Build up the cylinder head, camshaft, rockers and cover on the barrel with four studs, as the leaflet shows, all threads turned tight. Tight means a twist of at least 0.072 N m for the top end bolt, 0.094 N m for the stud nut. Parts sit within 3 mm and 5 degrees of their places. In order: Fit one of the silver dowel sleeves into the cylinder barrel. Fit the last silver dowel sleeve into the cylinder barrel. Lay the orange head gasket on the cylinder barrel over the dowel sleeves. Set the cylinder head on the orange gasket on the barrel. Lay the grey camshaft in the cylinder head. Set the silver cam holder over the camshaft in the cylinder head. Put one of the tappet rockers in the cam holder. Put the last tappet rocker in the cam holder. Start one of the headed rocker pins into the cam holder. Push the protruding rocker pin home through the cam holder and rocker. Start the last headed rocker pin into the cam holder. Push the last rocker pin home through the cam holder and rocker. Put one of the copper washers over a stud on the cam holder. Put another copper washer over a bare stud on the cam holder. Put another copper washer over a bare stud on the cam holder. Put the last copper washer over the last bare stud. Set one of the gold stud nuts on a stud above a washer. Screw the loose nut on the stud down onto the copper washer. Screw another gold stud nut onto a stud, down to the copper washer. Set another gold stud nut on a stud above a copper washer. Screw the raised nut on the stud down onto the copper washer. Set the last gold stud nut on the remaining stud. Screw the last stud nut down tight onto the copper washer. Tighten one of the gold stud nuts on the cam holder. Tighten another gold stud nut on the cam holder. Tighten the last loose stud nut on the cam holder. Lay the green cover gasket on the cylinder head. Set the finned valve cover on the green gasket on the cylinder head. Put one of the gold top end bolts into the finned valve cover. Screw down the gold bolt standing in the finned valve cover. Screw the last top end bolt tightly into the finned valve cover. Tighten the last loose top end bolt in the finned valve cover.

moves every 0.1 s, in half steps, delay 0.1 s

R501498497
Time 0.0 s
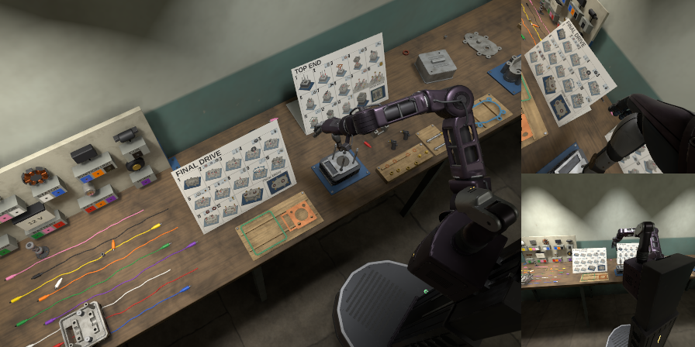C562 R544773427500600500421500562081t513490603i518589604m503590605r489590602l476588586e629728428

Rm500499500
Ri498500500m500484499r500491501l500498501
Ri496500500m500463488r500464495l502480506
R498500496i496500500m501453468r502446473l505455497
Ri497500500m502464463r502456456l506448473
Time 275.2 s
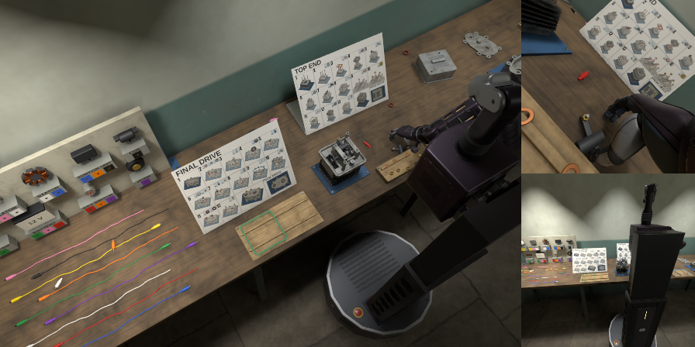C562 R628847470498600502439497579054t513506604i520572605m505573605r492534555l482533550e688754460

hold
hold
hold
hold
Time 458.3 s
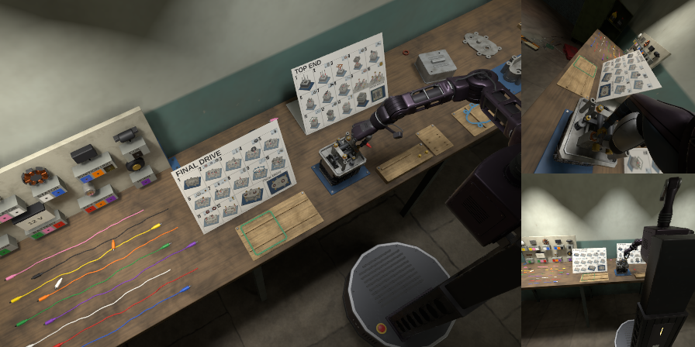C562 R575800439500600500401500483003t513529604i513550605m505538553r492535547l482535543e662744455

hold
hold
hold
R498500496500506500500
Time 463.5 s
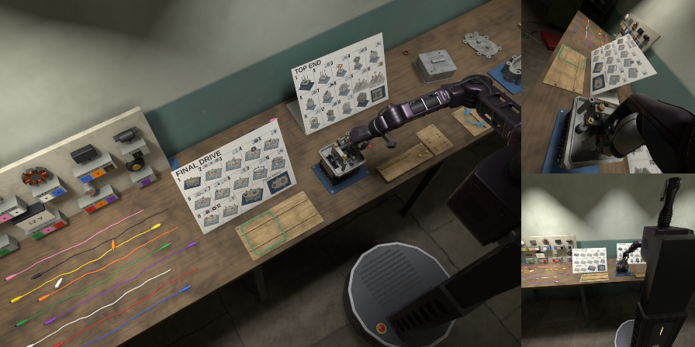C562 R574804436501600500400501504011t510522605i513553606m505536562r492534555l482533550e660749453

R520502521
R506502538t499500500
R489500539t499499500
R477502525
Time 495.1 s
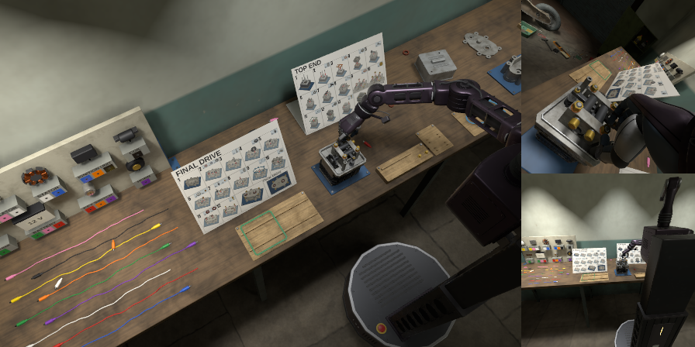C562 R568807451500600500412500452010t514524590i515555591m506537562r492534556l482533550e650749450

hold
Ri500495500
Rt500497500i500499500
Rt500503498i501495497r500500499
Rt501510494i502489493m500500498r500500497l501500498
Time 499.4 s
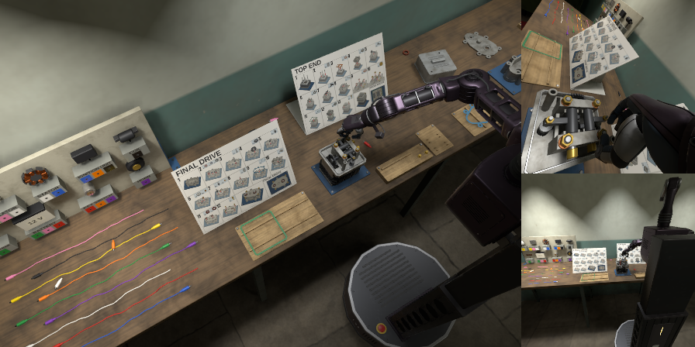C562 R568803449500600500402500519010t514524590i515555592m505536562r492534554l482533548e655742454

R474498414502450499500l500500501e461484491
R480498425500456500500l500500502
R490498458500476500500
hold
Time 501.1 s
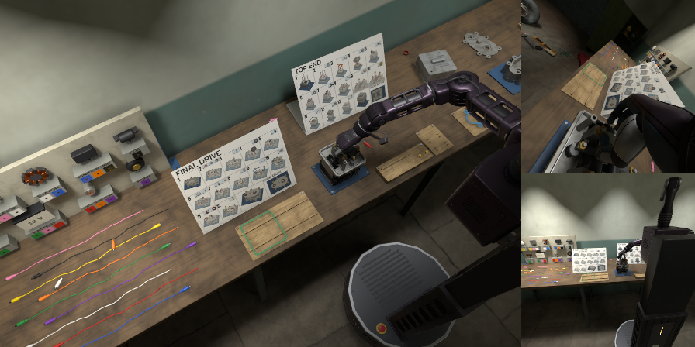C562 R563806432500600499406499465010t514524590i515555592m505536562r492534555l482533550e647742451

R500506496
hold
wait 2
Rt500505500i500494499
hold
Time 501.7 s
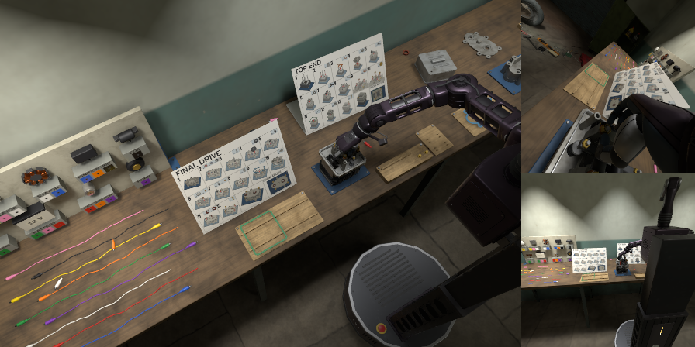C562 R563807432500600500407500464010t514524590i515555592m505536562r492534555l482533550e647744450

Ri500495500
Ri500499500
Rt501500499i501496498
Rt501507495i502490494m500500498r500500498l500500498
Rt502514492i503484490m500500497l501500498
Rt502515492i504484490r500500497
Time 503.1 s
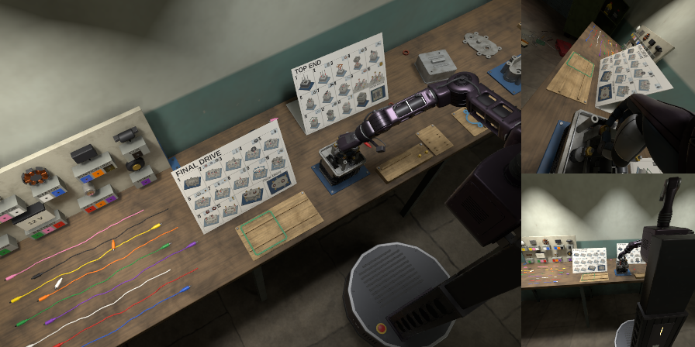C562 R563807432500600500400500493002t514529590i515550592m505536556r492534550l482533545e648743451

R502500499500534500500m500501499r500501498l500501498
R502500499500532500500
R502500499500528500500
R502500499500520500500
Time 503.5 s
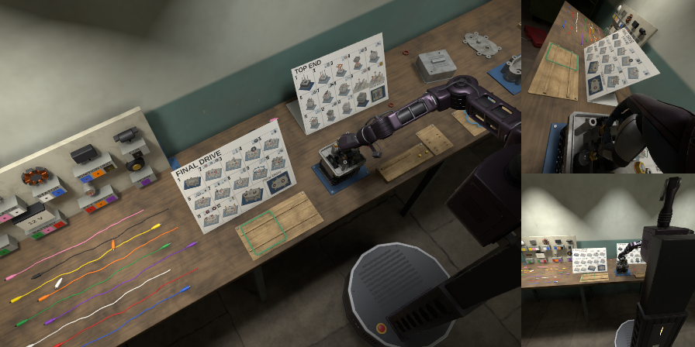C562 R563807432500600500401500517003t513528590i515550592m505537553r492534548l482535543e648746450

R502500499500514500500i504482487m500501499r500501500
R502500499500512500500
R501500497500512500500
R501500497500500500500
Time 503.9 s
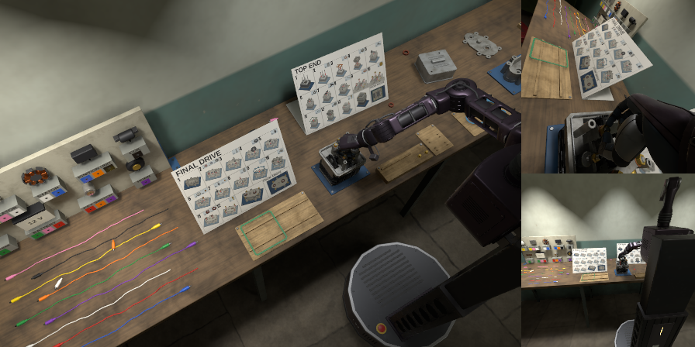C562 R563807432500600500404500529003t512528591i515550592m505538553r492535547l482535543e648748450

hold
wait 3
Rt505516490i504483488
Rt503508496i502491495
Rt500499500i500500501
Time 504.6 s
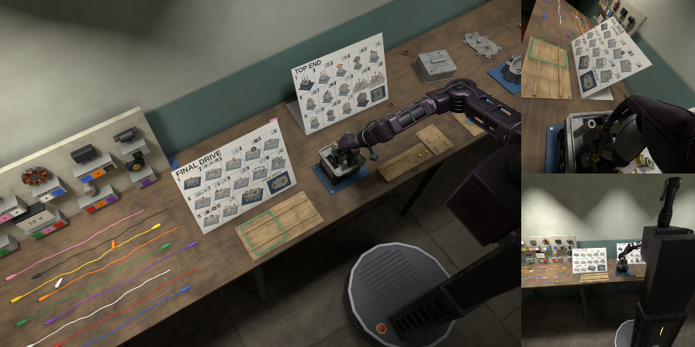C562 R563807432500600500404500529004t512528591i515550592m505538553r492535547l482535543e648748450

Rt500497500i500502500
R501500497t500495500i499505500
hold
Rt500498500
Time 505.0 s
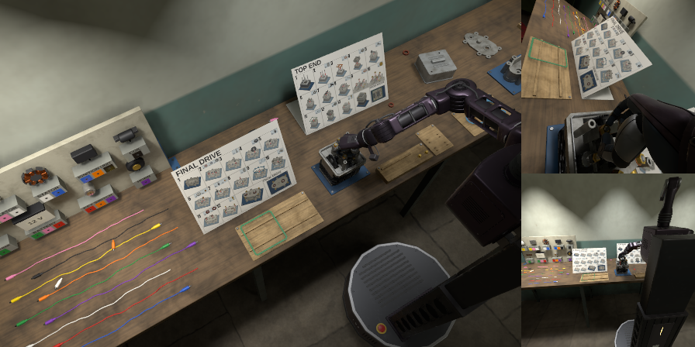C562 R563807432500600500404500529007t512526590i515552593m505538553r492535547l482535543e648748450

R499498498t501500500m500499504r500499502l500499503
Ri500501499m500500505r500499505
Rt502500500i500500499m500500505l500498505
Rm500500505l500499503
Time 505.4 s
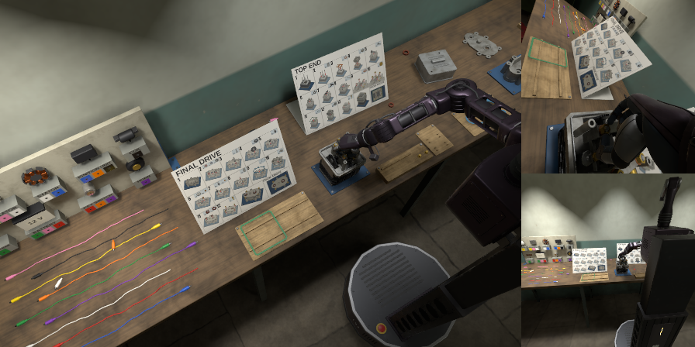C562 R563807432500600500404500529010t513524590i514555592m505537556r492534549l482534545e648748450

R499494498500492500500m500499504r500500502l500500503
R499484498500482500500m500499504l501500501
R501484497502468499500m500500502r500500502l501500501
R500492496502454499500m500500501l500500501
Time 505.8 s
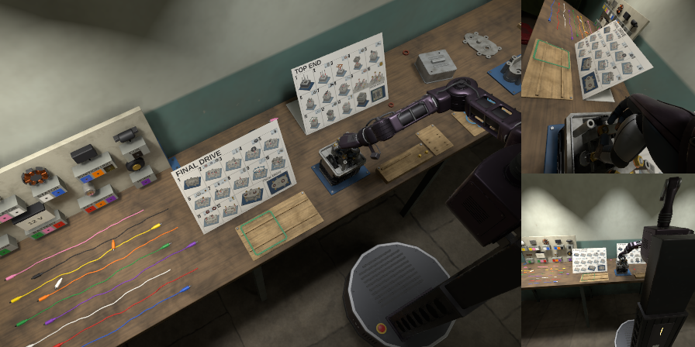C562 R563806432500600500403500523010t514524590i514555592m505537561r492534553l482533548e648746450

R499504498500456500500m500500501r500500502l500500501
R497514499500470500500l500500501
R499516498500484500500
hold
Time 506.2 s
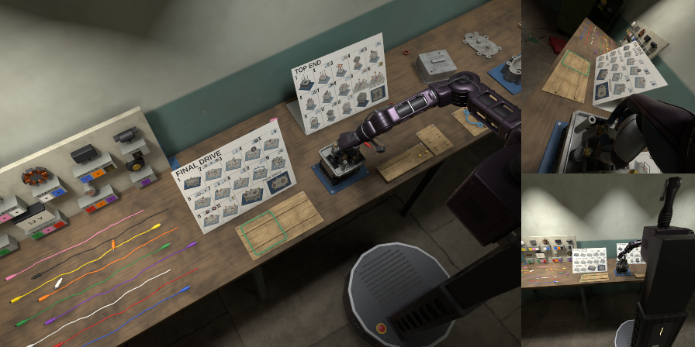C562 R563806432500600500400500494010t514524590i514555592m505537562r492534555l482533549e648743451

R501502497500498500500
hold
hold
Rt500501500i500499500
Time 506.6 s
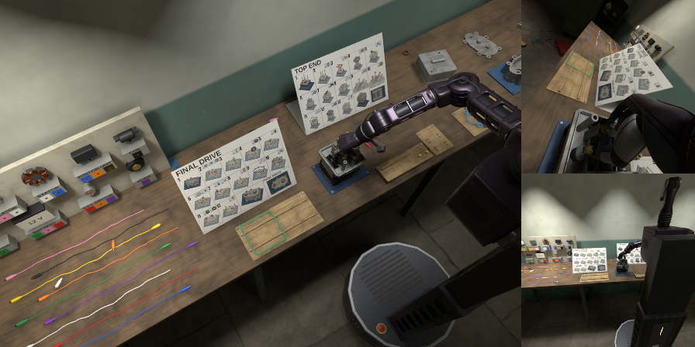C562 R563807432500600500400500491010t514524590i514555592m505537562r492534555l482533550e648743451

Rt500505500i500495500
hold
Ri501495500
Ri500500499
Rt500497500i500499500
Rt501505496i502491495m500500499r500500499l500500499
Rt502513492i503484491m500500497r500500497l500500498
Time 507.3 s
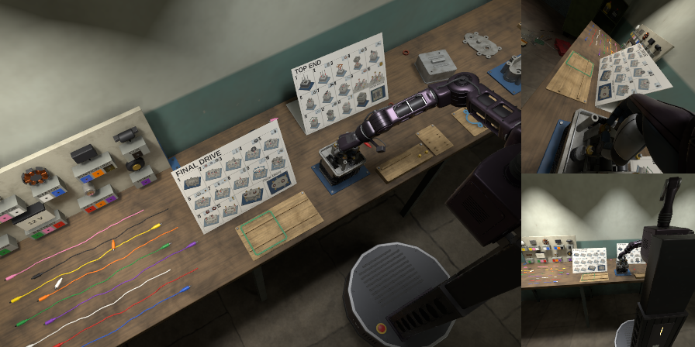C562 R563807432500600500400500491004t514528591i515552592m505537562r492534555l482533550e648743451

Rt502518489i504481487l501500498
Rm500500497l501500498
Rt502518490i503480487m500500497r500500498l501501498
R501498497500506500500r500500498l500500498
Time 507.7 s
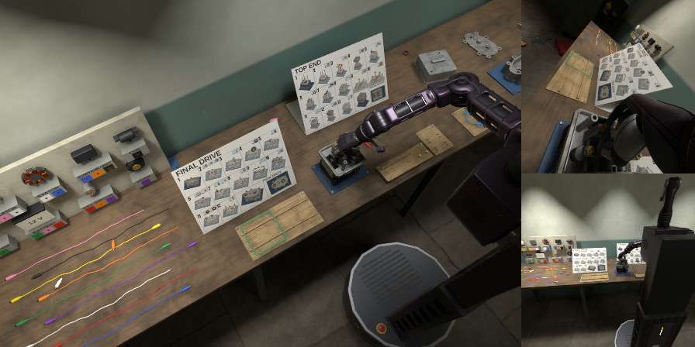C562 R563807432500600500400500491002t515529589i516550592m505537559r492534553l482533548e648743451

R501500497500514500500i504480486m500500497r500500498l500500498
R501500497500518500500r500500498l500500498e502504499
R501500497500520500500
R501500497500520500500m500500498r499500498l500501498
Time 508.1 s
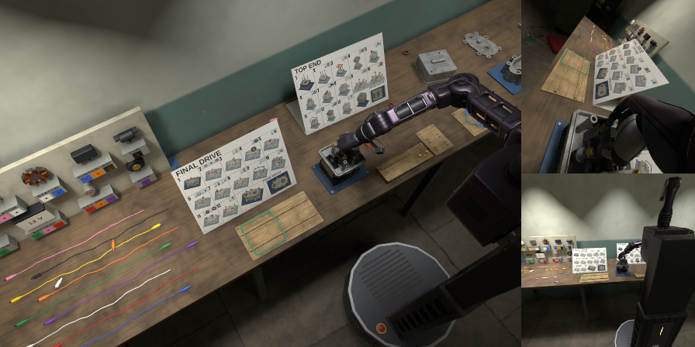C562 R563807432500600500400500499002t514529590i516550592m505537556r492534550l482533545e648744451

R501500497500520500500
R502500499500522500500
R502502499500522500500m500501498r500501499l500501499
R502502499502518499500
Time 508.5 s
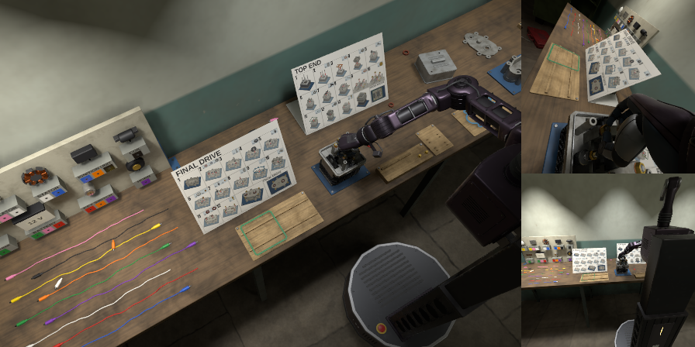C562 R563807432500600500401500515002t513529590i515550593m505537554r491534548l482534543e648746450

R502502499502512499500
R502502499500508500500
R500500500500498500500t506518489r500501499
hold
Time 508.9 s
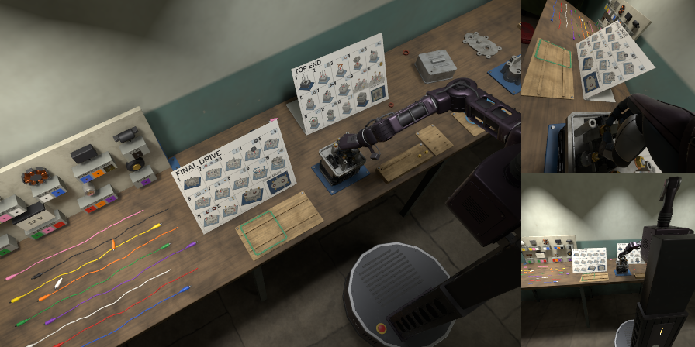C562 R563807432500600500403500524003t512529590i515550593m505538553r492535548l482535543e648748450

hold
R501500497
hold
Rt504513493i503486491
Rt501503499i501496499
Rt500498500i500501500
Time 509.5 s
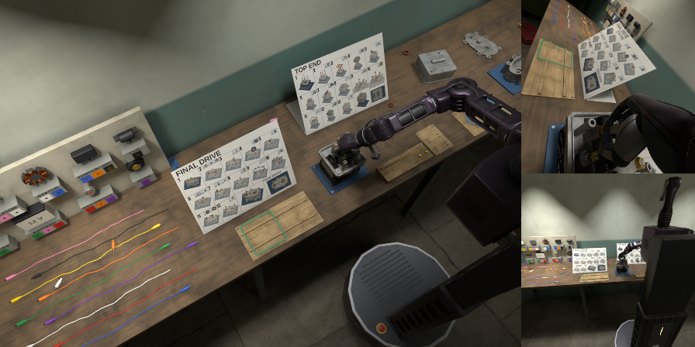C562 R563807432500600500402500522003t513529590i515550592m505538553r492536547l482535543e648747450

Rt500496500i500504500
Rt500495500i500505499
Ri500504500
Rm500499502r500500501l500500501
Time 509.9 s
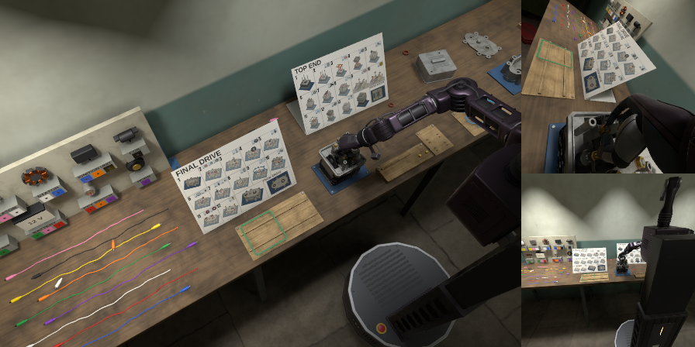C562 R563807432500600500403500522009t513525590i515554592m505538553r492536547l482535543e648747450

Rt501500501i499501500m500500505r500499503l500499503
Rt501500500m500500505l501497504
Ri500500499m500500505r500499505l500498504
R499492498t501500500i500499499m500500505l500500502
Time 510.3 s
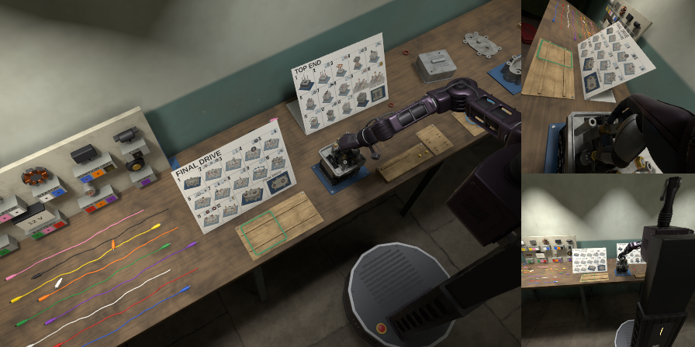C562 R563807432500600500403500522010t513524590i514556592m505537557r492535550l482533546e648747450

R500474500500502500500m500499504l500500501
R507464505496510502500r500500502l501500501
R523472518490526507500l500500501
R536486531486542512500m500500501r500500502l500500501
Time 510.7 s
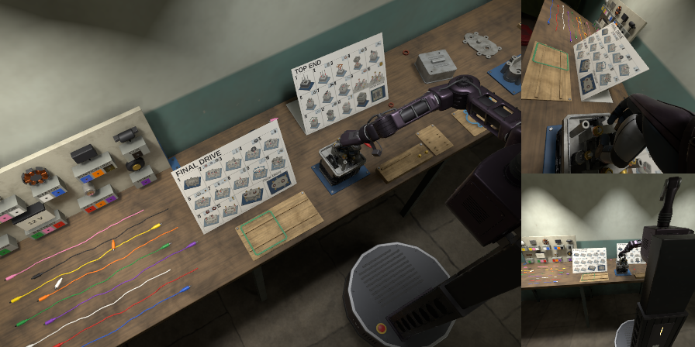C562 R564802433499600498404499528010t514524591i515555591m505536562r492534553l482533548e649745451

R541496537484550513500l500500501
R541500537482552514500l500500501e555524506
R541500535482550514500
R539502536484550513500l501500501
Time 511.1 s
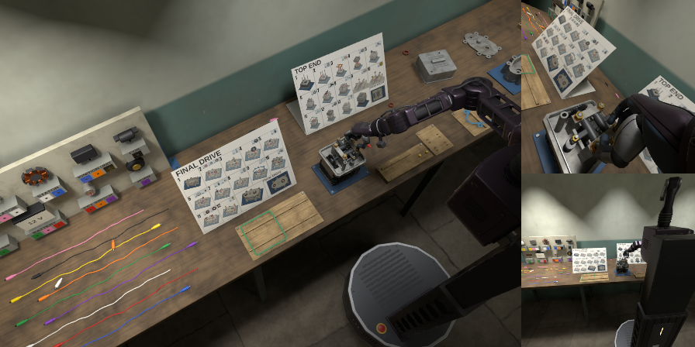C562 R573801442486598488421496561010t514524591i515555591m505536562r492534555l482533549e661750453

R540508534484550513500
R536520531484544513500
R523542519488530508500
R508554507495516503500
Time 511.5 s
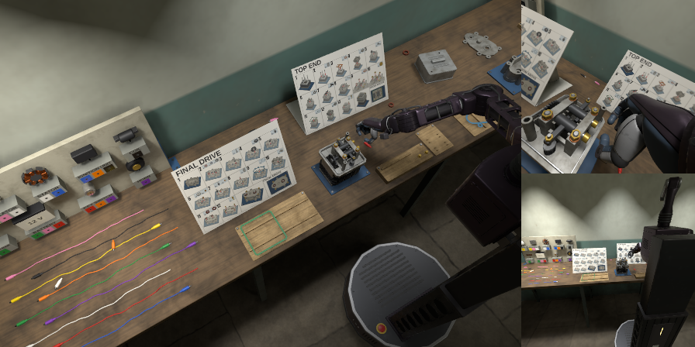C562 R581804449472594483446499584010t514524591i515555591m505536562r492534555l482533550e672757452

R487544493498506501500
R478528487500502500500e478512491
R483512489
hold
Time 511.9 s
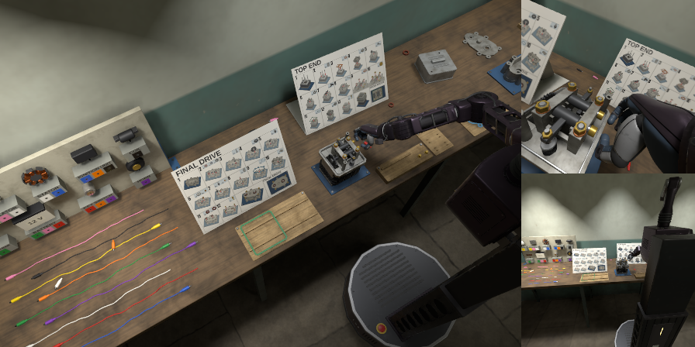C562 R579813448470594483451500587010t514524591i515555591m505536562r492534555l483533550e670763449

hold
hold
hold
hold
R493498495
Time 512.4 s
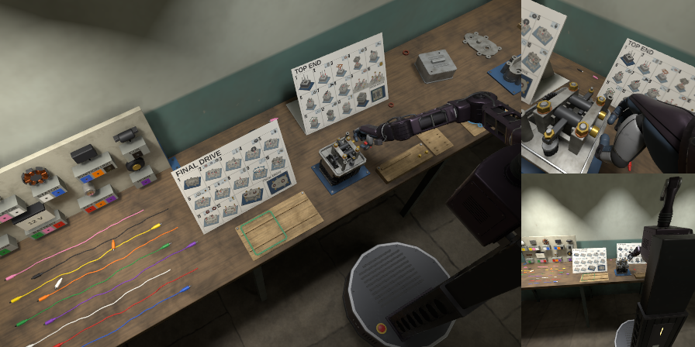C562 R579813448470594483451500587010t514524591i515555591m505536562r492534555l483533550e669763448

R490498494
R489500492
R489500492
R490498494
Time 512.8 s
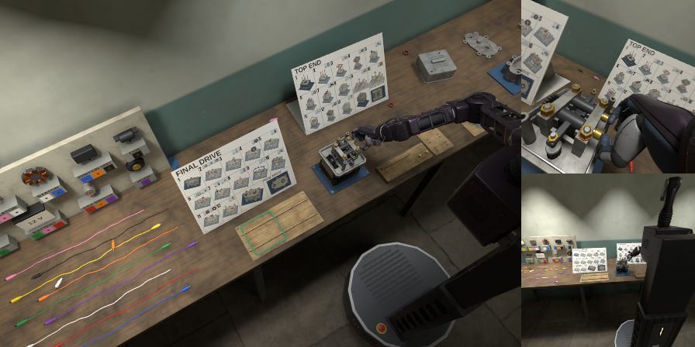C562 R577813447470594483451500587010t514524591i515555591m505536562r492534555l483533550e668763448

R492498493
hold
R496500497500500500500t502500500
hold
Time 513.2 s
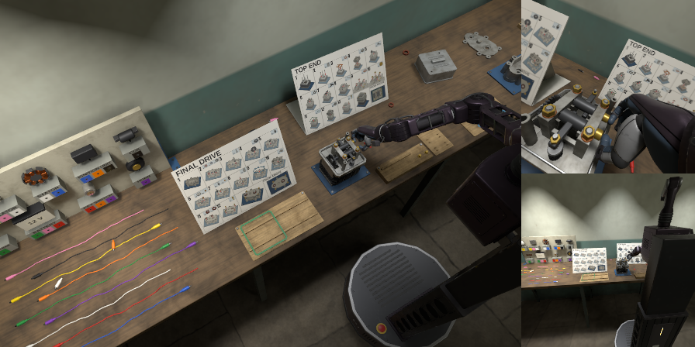C562 R577813447471594483451500587010t513524590i515555591m505536562r492534555l483533550e667763448

Rt502501500
hold
Rt503501500
Ri500500501
R497498495
R504490500
R517478507t503501500
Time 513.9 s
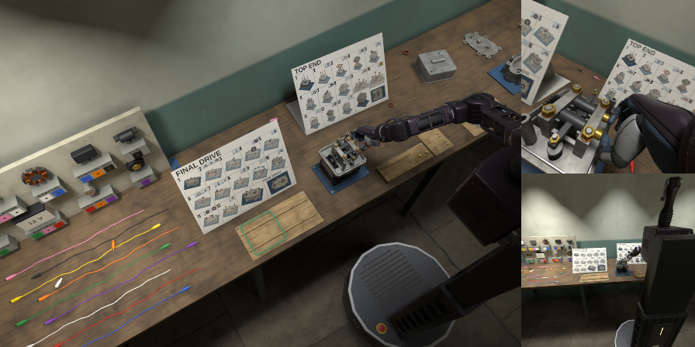C562 R577813447471594483451500587009t514524590i515555592m505536562r492534555l483533550e667763448

R521450510
R514418506t499500500i500500499
R507426501
R501466497500498500500t498499500
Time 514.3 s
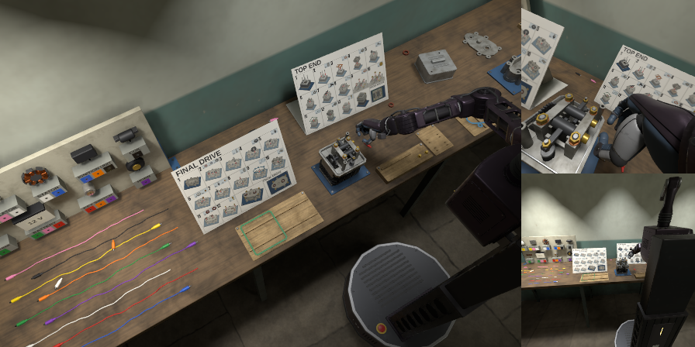C562 R580802449470594483451500587009t516525590i515555592m505536562r492534555l483533550e671758451

hold
hold
R499500498
hold
B501503500
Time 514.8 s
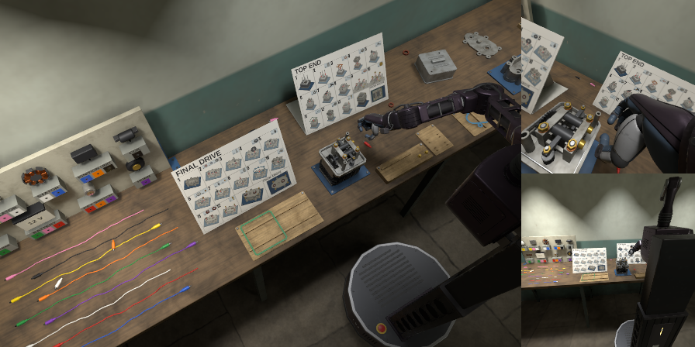C562 R580797449470594483450500587010t515524590i515555591m505536562r492534555l483533550e672756452

B503510500
B505520500
B508530499
B510539499
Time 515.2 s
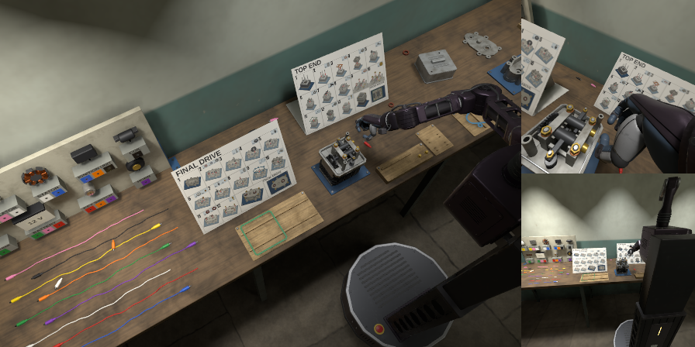C562 R577797448470594483450500587010t515524590i515555591m505536562r492534555l483533550e667756451

B512546500
B514552500
B516558500
B517562500
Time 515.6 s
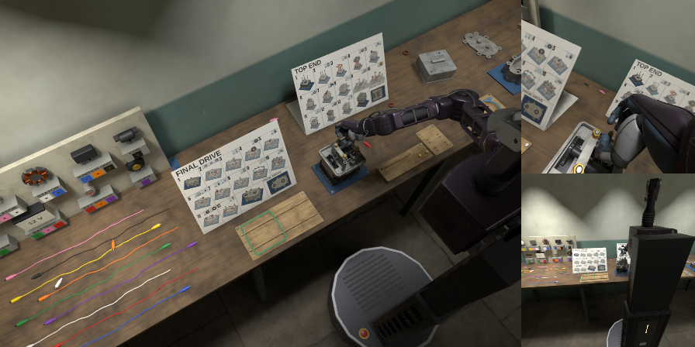C562 R557797443470594483450500587010t515524590i515555591m505536562r492534555l483533550e647756446

B517563499
B517564499
B517564500
B516561500
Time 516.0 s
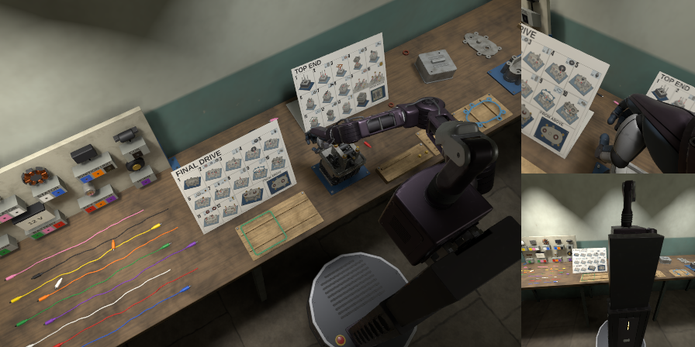C562 R529798436470594483451500587010t515524590i515555591m505536562r492534555l483533550e620756438

B515557499
B514552499
B512545500
B510538500
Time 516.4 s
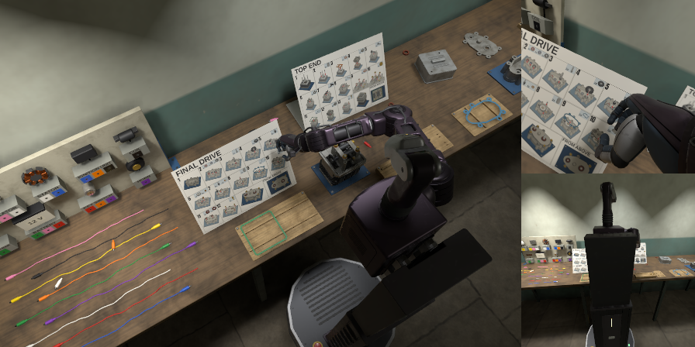C562 R503798429470594483451500587010t515524590i515555591m505536562r492534555l483533550e595756432

B508529500
B505520500
B502510500
hold
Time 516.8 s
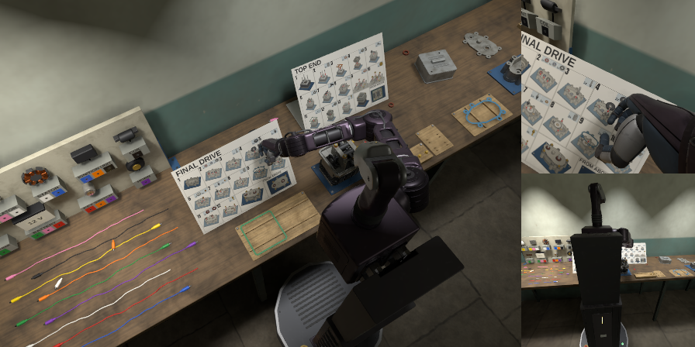C562 R489798425471594483451500587010t515524590i515555591m505536562r492534555l483533550e581756428

hold
hold
hold
hold
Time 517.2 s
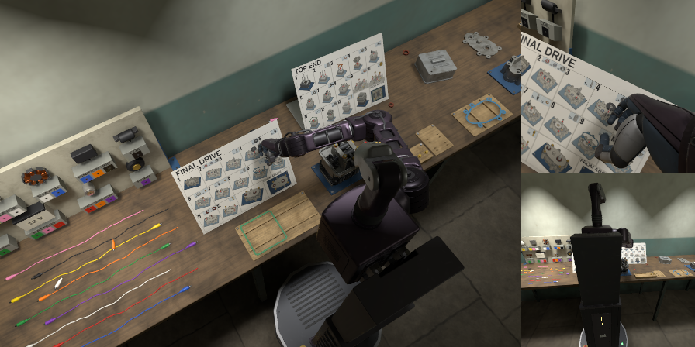C562 R490797425470594483451500587010t515524590i515555591m505536562r492534555l483533550e581756428

hold
hold
hold
R484524468504488495500
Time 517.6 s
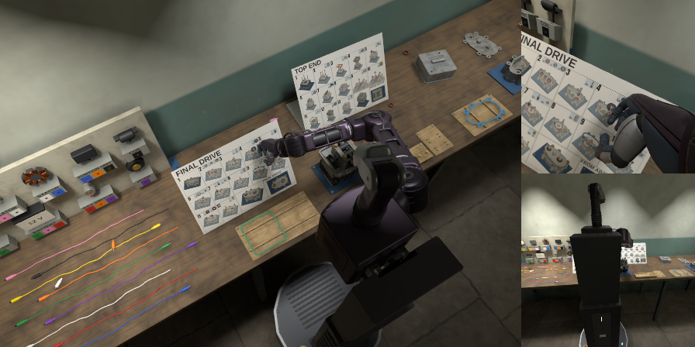C562 R489798425470594483451500587010t515524590i515555591m505536562r492534555l483533550e581756428

R466550439511478490500
R460558426512474489500
R461558428512472489500
R464558429511472490500e447522475
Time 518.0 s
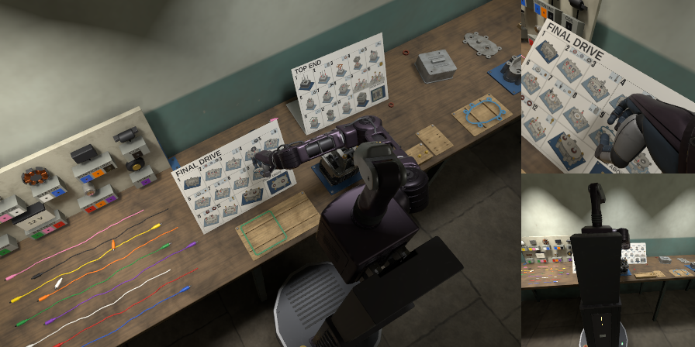C562 R484806415478596485440498580010t515524590i515555591m505536562r492534555l483533550e573761425

R465558428512474492500e443522473
R465558428512474489500
R463558427512474489500
R463558427511472490500
